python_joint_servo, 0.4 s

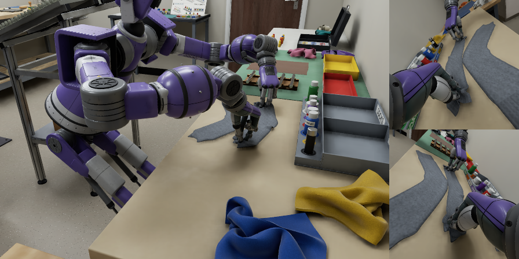R joints 119 55 -86 108 94 -54 -12, 522 -123 16, 0 0 -100, 47 88 0, 0, tips 14 42 124, 23 45 124, 6 55 126, -10 42 57. L joints 92 50 -46 99 88 -76 -28, 544 169 16, 1 0 -100, -40 92 0, 0, tips 17 -40 125, 26 -53 126, 6 -50 124, -10 -42 57. Torso joints 299. Base. Camera 665 -950 455, -30 84 -45, 94 33 0
right.servo_j([2.084, 0.967, -1.502, 1.886, 1.641, -0.947, -0.207])
right.gripper.move(0.000)
right.move_thumb(0.014, 0.042, 0.124)
right.move_index(0.023, 0.045, 0.124)
right.move_middle(0.006, 0.055, 0.126)
right.move_ring(-0.010, 0.042, 0.057)
left.servo_j([1.597, 0.867, -0.803, 1.724, 1.544, -1.333, -0.489])
left.gripper.move(0.000)
left.move_thumb(0.017, -0.040, 0.125)
left.move_index(0.026, -0.053, 0.126)
left.move_middle(0.006, -0.050, 0.124)
left.move_ring(-0.010, -0.042, 0.057)
torso.move(0.299)
base.move(0.000, 0.000, 0.000)

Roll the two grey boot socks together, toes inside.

right.servo_j([2.064, 0.968, -1.481, 1.834, 1.729, -0.976, -0.369])
right.gripper.move(0.046)
right.move_thumb(0.015, 0.018, 0.124)
right.move_index(0.023, 0.082, 0.123)
right.move_middle(0.006, 0.080, 0.125)
right.move_ring(-0.010, 0.040, 0.066)
left.servo_j([1.605, 0.857, -0.798, 1.666, 1.601, -1.381, -0.615])
left.gripper.move(0.047)
left.move_thumb(0.014, -0.016, 0.125)
left.move_index(0.022, -0.080, 0.124)
left.move_middle(0.007, -0.076, 0.125)
left.move_ring(-0.010, -0.040, 0.065)
